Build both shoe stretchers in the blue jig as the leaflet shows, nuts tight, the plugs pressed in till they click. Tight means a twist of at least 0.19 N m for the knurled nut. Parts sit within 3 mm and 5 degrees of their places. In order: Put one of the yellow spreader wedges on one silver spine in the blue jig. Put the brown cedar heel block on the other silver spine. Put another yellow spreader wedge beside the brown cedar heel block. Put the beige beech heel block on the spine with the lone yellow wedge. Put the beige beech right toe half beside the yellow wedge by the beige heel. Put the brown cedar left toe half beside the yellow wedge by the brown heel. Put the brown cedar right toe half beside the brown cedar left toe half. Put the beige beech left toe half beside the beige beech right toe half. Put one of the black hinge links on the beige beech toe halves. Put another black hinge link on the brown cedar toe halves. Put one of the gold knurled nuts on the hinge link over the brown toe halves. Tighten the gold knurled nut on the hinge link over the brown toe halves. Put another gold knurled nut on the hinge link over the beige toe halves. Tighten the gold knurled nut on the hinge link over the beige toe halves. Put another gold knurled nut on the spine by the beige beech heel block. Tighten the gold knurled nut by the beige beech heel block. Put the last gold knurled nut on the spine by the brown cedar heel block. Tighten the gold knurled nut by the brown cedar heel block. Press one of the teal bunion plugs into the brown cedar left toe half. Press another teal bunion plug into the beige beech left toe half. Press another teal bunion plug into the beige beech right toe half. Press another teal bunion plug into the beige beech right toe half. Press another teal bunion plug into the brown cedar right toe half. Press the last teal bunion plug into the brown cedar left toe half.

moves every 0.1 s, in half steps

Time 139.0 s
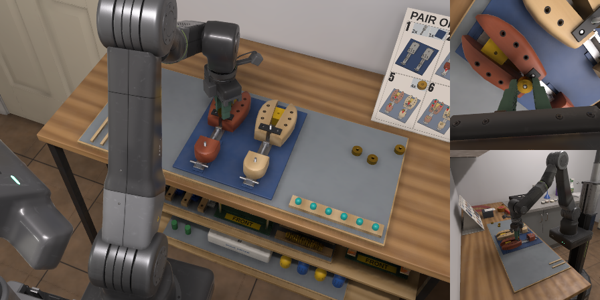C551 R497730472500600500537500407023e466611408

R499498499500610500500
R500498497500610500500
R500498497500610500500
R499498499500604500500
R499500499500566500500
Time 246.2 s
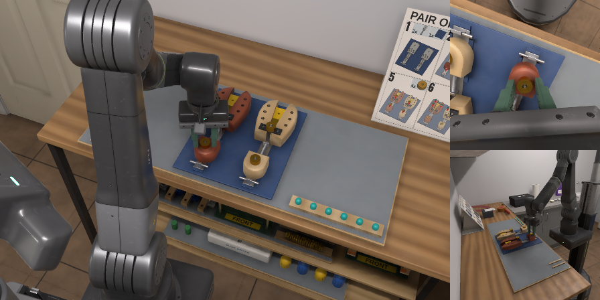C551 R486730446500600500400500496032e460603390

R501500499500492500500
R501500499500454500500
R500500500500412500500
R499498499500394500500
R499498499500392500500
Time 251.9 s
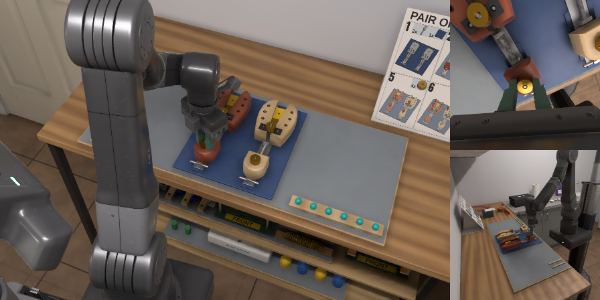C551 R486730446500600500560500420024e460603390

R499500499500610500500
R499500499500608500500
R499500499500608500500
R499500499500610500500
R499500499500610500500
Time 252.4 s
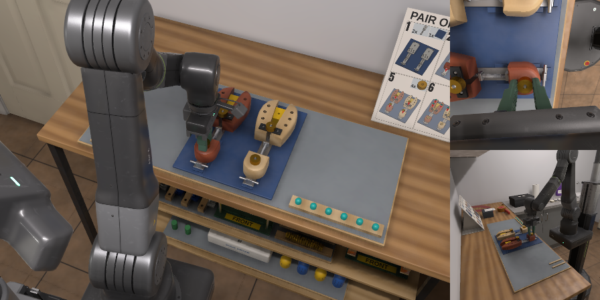C551 R486730446500600500460500408024e460603390

R499500499500608500500
R499500499500608500500
R500500500500610500500
R500500500500602500510
R500500500500562500507
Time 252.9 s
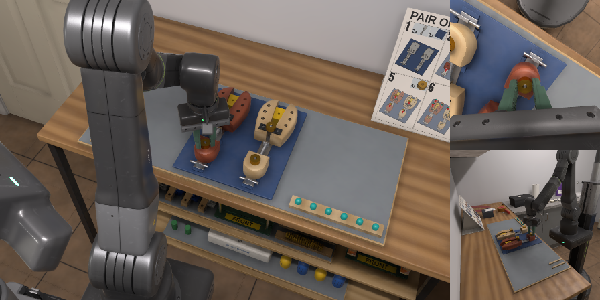C551 R486730446500600500401500487024e460603390

R500500500500520500500
hold
R499498499500492500500
R500498497500454500500
R500500497500412500500
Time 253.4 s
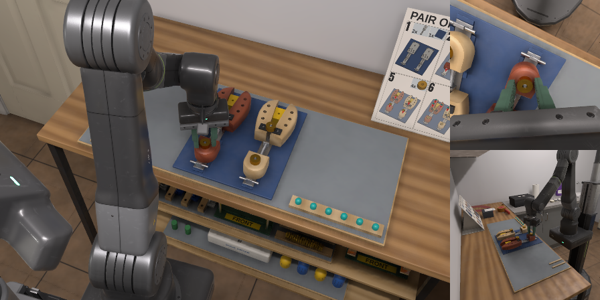C551 R486730446500600500402500481031e460603390

R500500500500394500500
R500500500500392500500
R500498497500392500500
R500498497500392500500
R499500499500390500500
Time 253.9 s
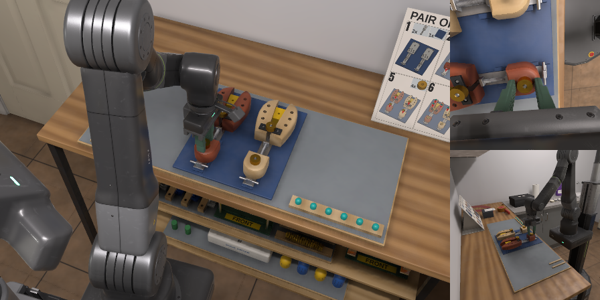C551 R486730446500600500466500406031e460603390

R500500500500390500500
R500500500500392500500
R501500499500392500500
R500498497500390500500
R499498499500390500500
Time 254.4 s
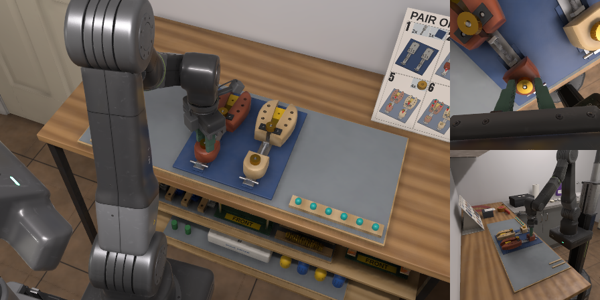C551 R486730446500600500565500424031e460603390

R499500499500392500500
R500500500500392500500
R501500499500392500500
R501500499500398500500
R499498499500438500500
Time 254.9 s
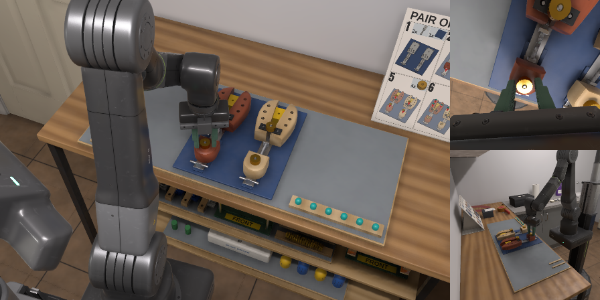C551 R486731446500600500599500516031e460603390

R499498499500480500500
hold
R501500499501500499469
hold
R499498499500500500500
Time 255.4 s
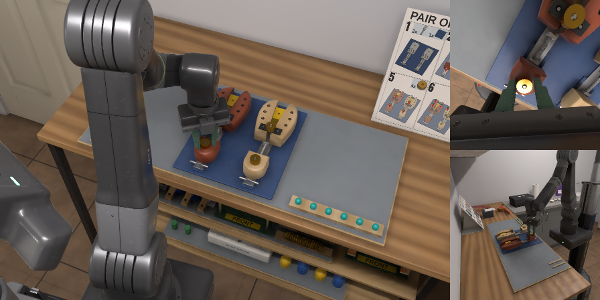C551 R486730446500600500597500525024e460603390

hold
R499498499500508500500
R499498499500546500500
R499498499500588500500
R499498499500606500500
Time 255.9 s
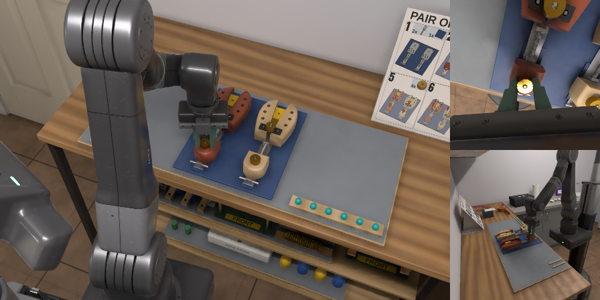C551 R486730446500600500599500490023e460603390

R500498500500608500500
R501498499500608500500
R501498499500610500500
R499498499500610500500
R499498499500608500500
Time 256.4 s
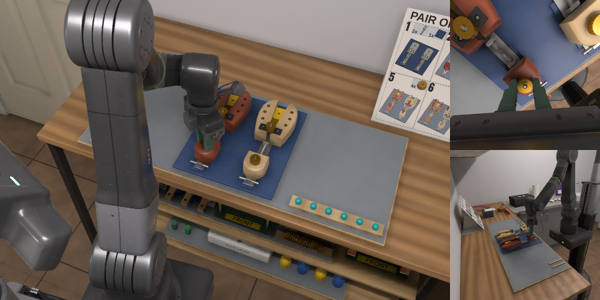C551 R486730446500600500541500409023e460603390

R499498499500608500500
R500498497500610500500
R500498497500610500500
R500498497500604500500
R500500497500564500500
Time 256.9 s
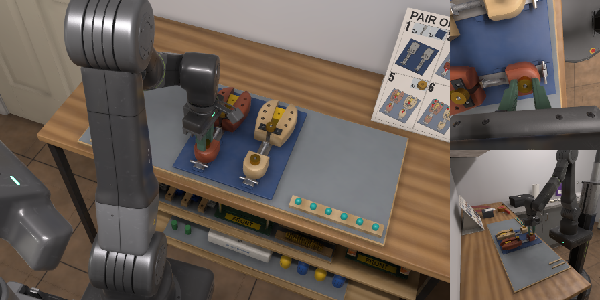C551 R486730446500600500444500417023e460603390

R500500497500522500500
hold
hold
R499500499500502500510
hold
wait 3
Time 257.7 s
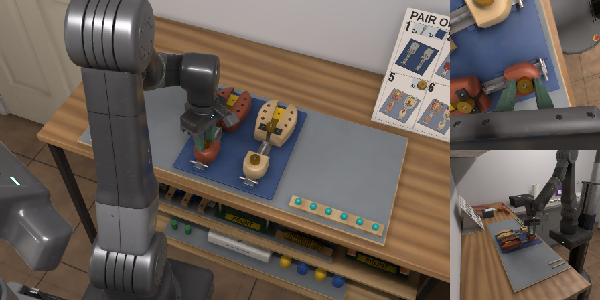C551 R486730446500600500437500422032e460603390

R501498499500502500500
R501498499
hold
hold
R500480500
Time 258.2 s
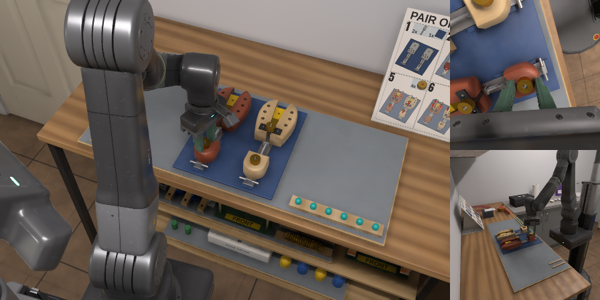C551 R486730446500600500436500423032e460603390

R507462495
R537460474500504500500
R571468454500508500500
R592482443500512500500
R597496437500512500500
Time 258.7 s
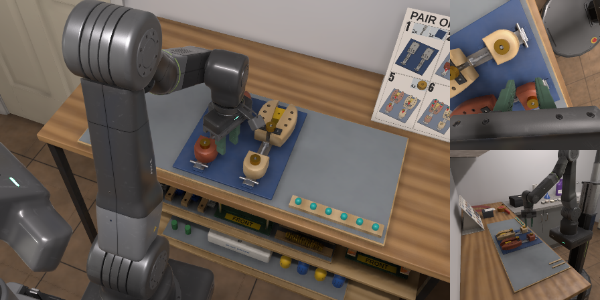C551 R502722436499600500431500428032e462601381

R600506436500512500500
R600512436499512499500
R600518436500510497500
R599522438500510497500
R593526441499510499500
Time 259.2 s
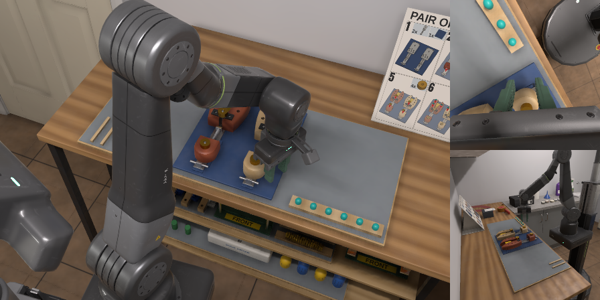C551 R530726418499600501424500435032e474602381

R581530449499510499500
R557526463499508499500
R534520477
R515510489
hold
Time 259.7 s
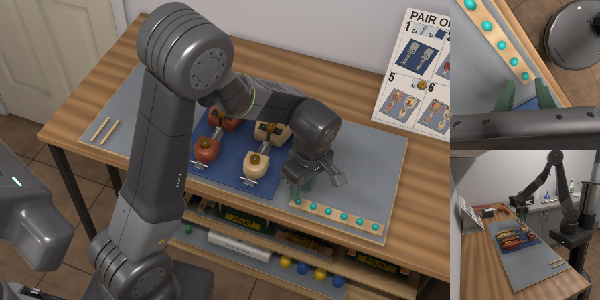C551 R541732411499600500421499439032e484605384

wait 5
R497498500
hold
hold
R497500500
hold
R497510500
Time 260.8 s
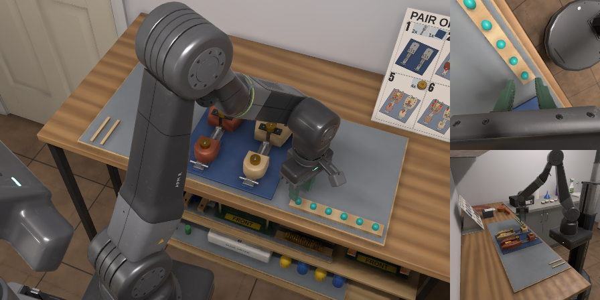C551 R541732411499600500421500439032e484605384

R499530499
R499540499
R499536499501502499500
R497524500
R497510500500500500500
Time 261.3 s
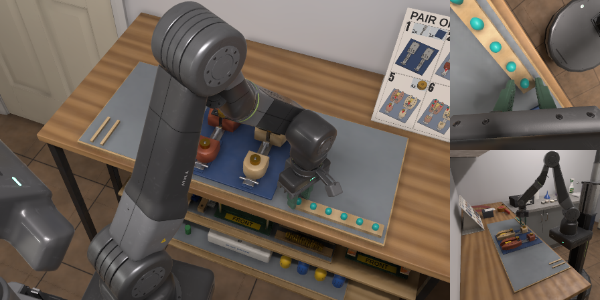C551 R541740411500600500421500439032e489608388

hold
hold
R499498499500500500468
hold
hold
hold
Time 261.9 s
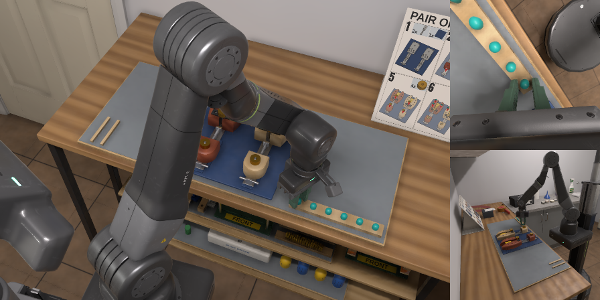C551 R541741411499600500421500439014e490608388

hold
hold
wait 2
R497482500
R495462506
R479444527500506500500
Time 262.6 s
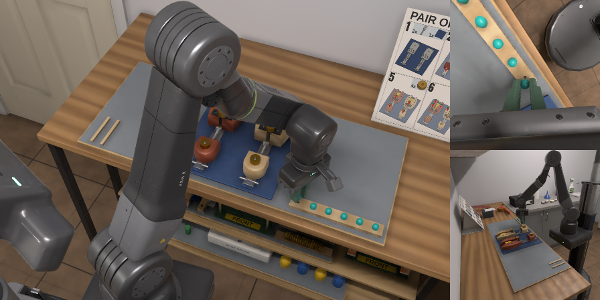C551 R540735413499600500420500440013e487607386

R460438553500512500500
R446444572500516500500
R438454584500518500500
R436464590500520500500
R436470593501520501500
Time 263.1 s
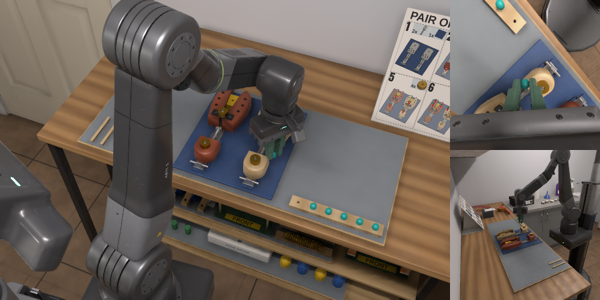C551 R525722435500600499411500454013e474603386

R436476593501520501500
R433482593501520501500
R432488594501520501500
R434492594501520501500
R434498594501520501500
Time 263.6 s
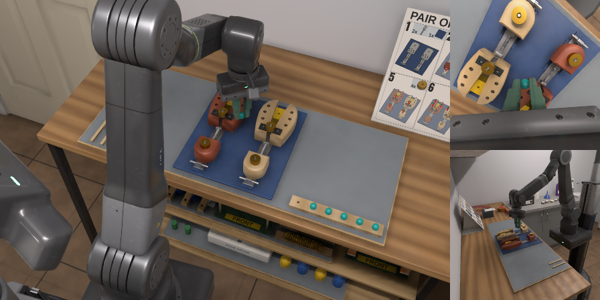C551 R506718461500600500404500472013e468605395

R434506591501520501500
R438516584500520500500
R447522574500516500500
R465524552503510500500
R480520528503506500500
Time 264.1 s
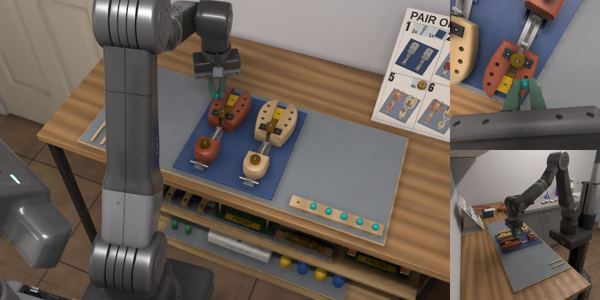C551 R493723481500600500401500486013e464612410

R492510509
R497502500
hold
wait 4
R503498497
hold
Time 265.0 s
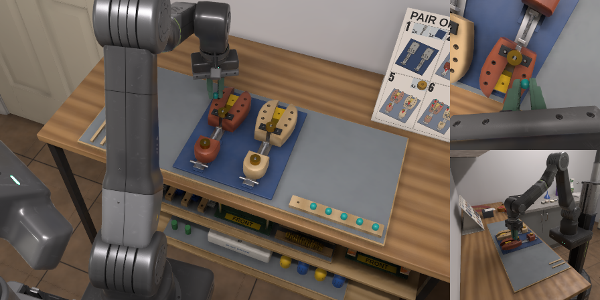C551 R492724482500600500401500487013e464612411

hold
hold
R500508497
R501518499
R501522499
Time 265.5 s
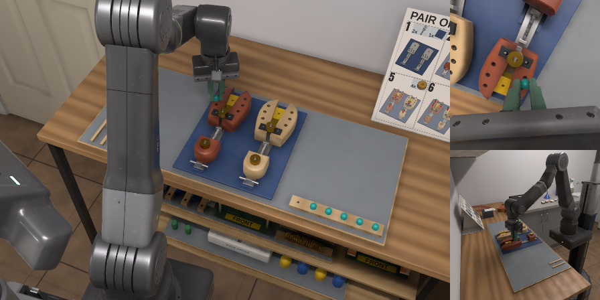C551 R493727482500600500401500487013e464613412

R500518497
R500512497
R500510500
R500510500
R500510497
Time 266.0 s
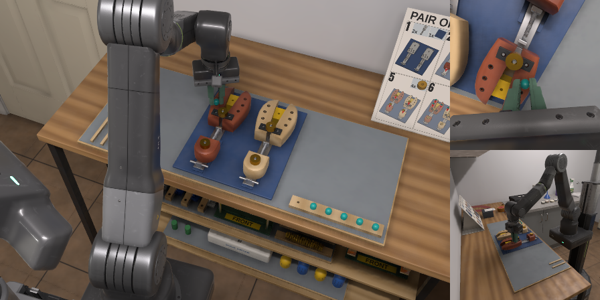C551 R493730482500600500401500487013e464614414

R500512497
R500518497
R500518497
R500518497
hold
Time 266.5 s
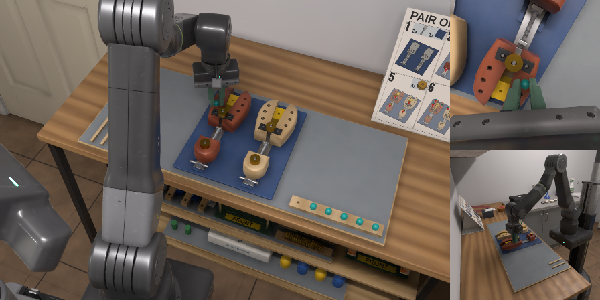C551 R493732482500600501401500487013e464615415

R500516497499502501500
hold
hold
R500510497
R500506497
R500500497
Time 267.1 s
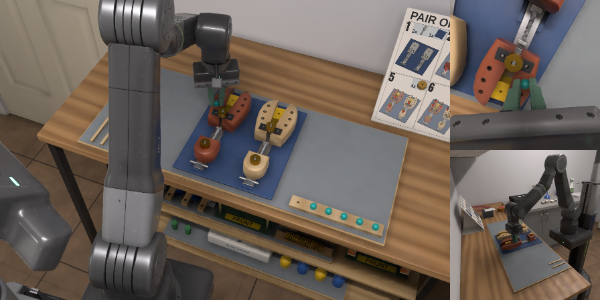C551 R493732482500600501401500487013e464615415

R500496497
hold
hold
R500496497500500500510
R500496497500500500508
hold
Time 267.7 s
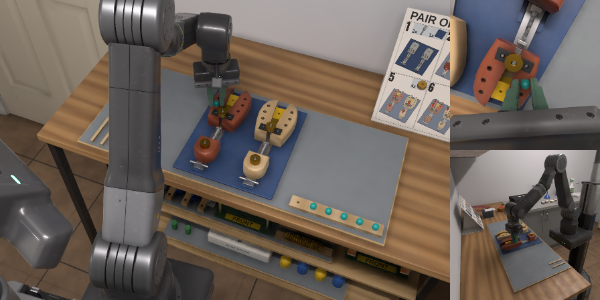C551 R493731482499600500401499487023e464615415

hold
hold
hold
hold
hold
R500480497
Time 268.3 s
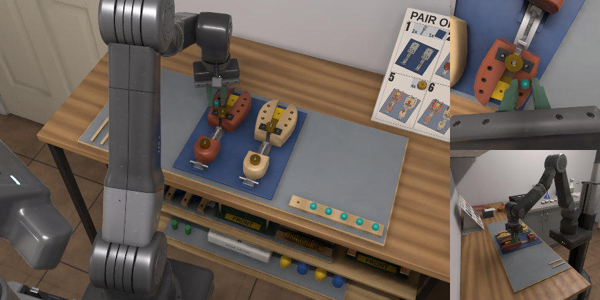C551 R493731481499600500401499487021e464615415

R505462491499498499511
R529460462499496499500
R553468429500494500500
R567478410501492501500
R571488405500490500500
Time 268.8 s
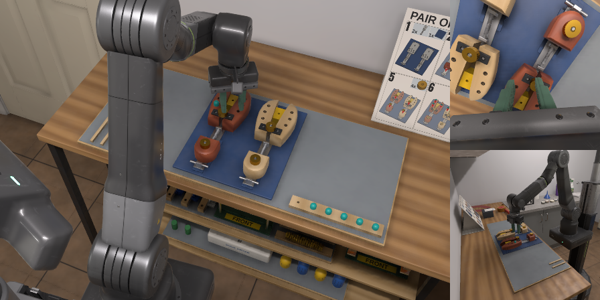C551 R505722466499600500402499482032e467609403

R573496404499490499500
R573502404499490499500
R573504404500490500500
R571506405500490500500
R571508405499490499500
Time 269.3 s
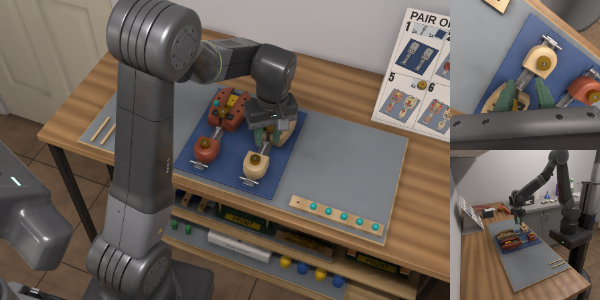C551 R525723439499600500404499472032e474605391

R571512405499490499500
R571516405499490499500
R571518405500490497500
R566522411499492499500
R558524423499492499500
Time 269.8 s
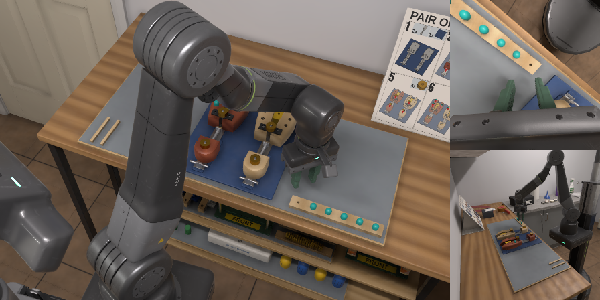C551 R544729414500600500407500464032e484605384

R542522447
R527516467500498500500
R511510485500498500500
hold
hold
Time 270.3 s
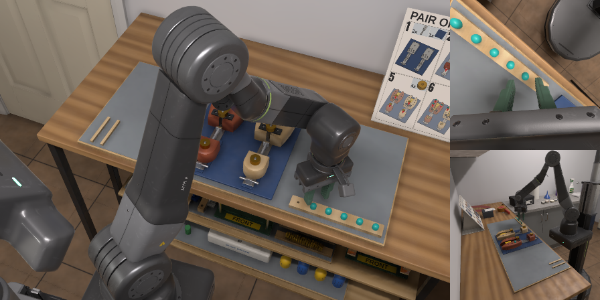C551 R549732408499600500408500462032e489607384

hold
R499498499
hold
R497498500
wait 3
R497520500
R497540500
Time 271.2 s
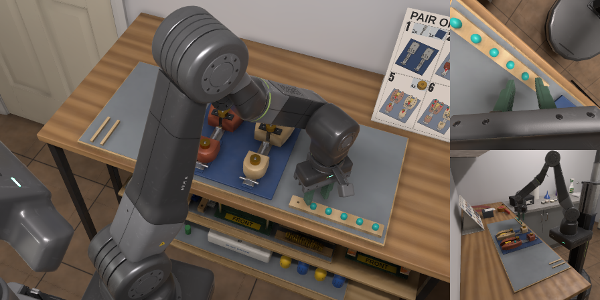C551 R549734408500600500408500462032e490608384

R497542500
R499532499
R499516499
hold
hold
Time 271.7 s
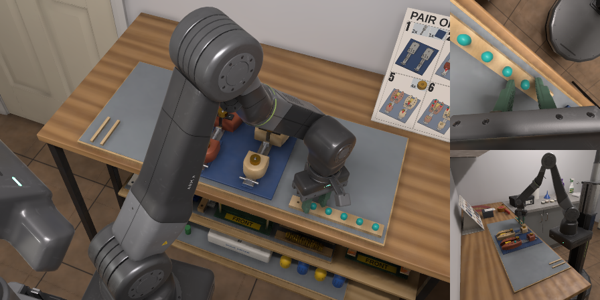C551 R549741408500600500408500462032e495610388

R497498500499500499467
hold
hold
hold
hold
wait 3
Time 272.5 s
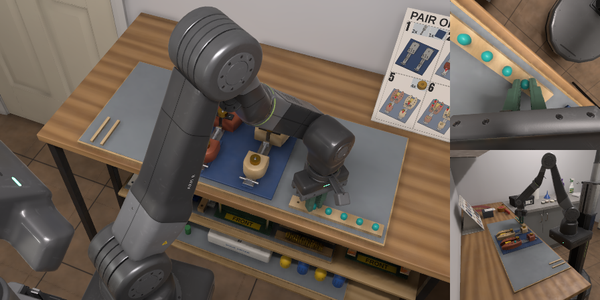C551 R549741408500600499408500462013e494610388

R499482499
R496464504
R483452533
R471448565
R465452587
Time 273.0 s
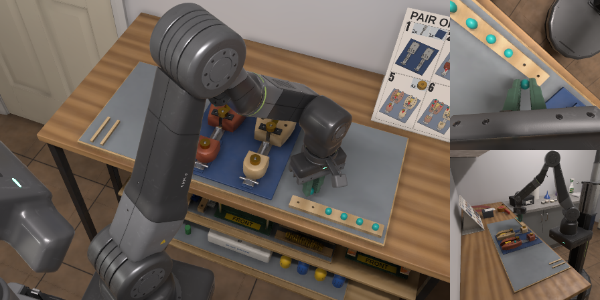C551 R546731415500600499408500462013e487607387

R461462597
R460470601
R460474601
R460478601
R459482603
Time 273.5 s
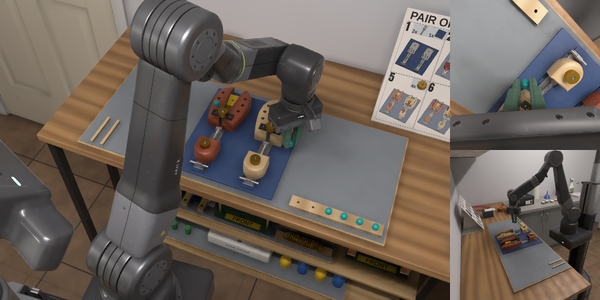C551 R536723444500600499408500462013e481608395

R459486603
R459492603
R461502594
R468510581
R476512557
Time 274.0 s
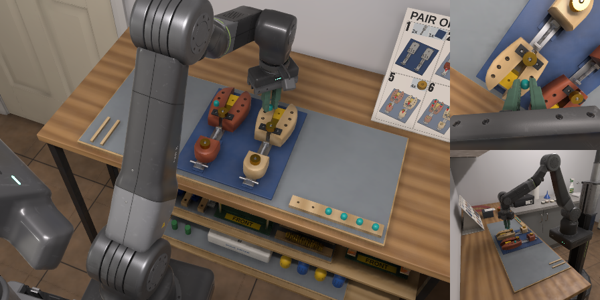C551 R526722471500600499408500462013e478614409

R485512532
R494508513
hold
R499498499
hold
R499500499
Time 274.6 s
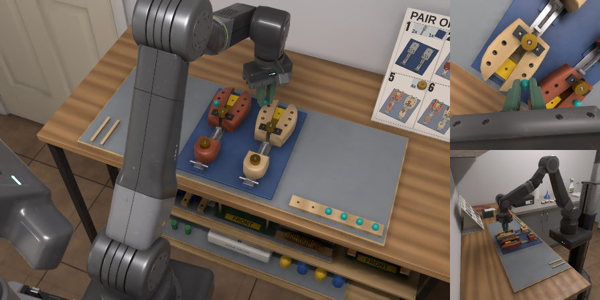C551 R524724475500600499408500462013e478616412

R500508497
R501516496
R501520496
R500520497
R500514497
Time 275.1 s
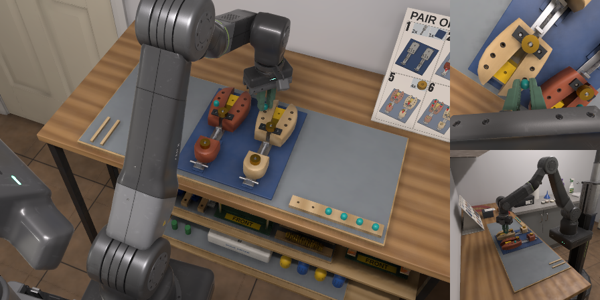C551 R524729475500600499408500462013e479617414

R500510497
R499508499
R499510499
R499512499
R499516499
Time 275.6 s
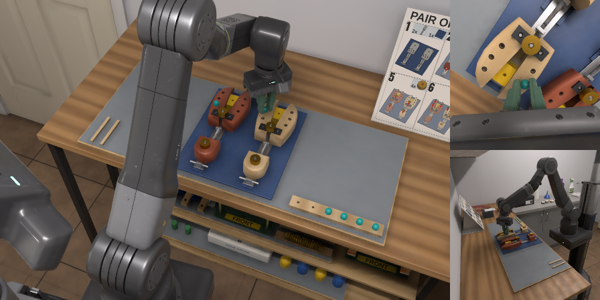C551 R524731475500600500408500462013e480618415

R499518499
R499516499
hold
hold
R499510499
R499504499
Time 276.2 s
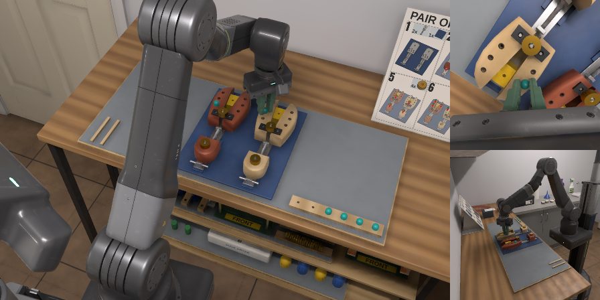C551 R524732475500600500408500462013e480618415

R499500499
R499496499
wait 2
R499496499500500500510
R499496499500500500508
hold
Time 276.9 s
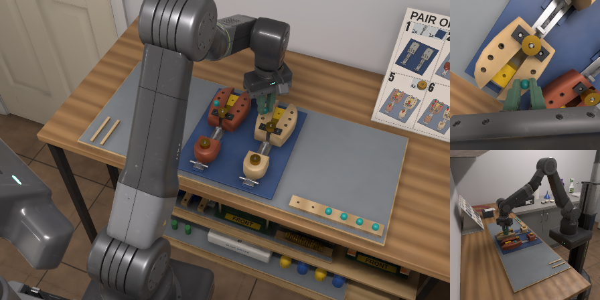C551 R524732475500600499408500462013e480618415

hold
hold
hold
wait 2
R499480499
R502462491503500500511
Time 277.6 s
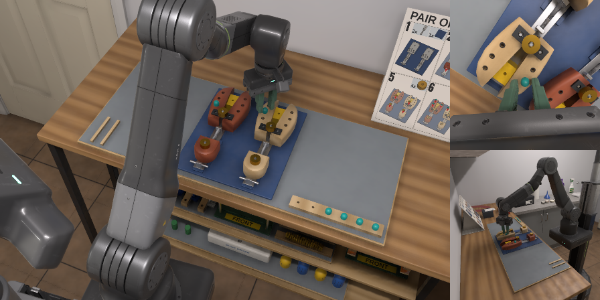C551 R524728475500600500408500462021e479617414

R517460457
R535468422
R546480401
R549494394
R549502394
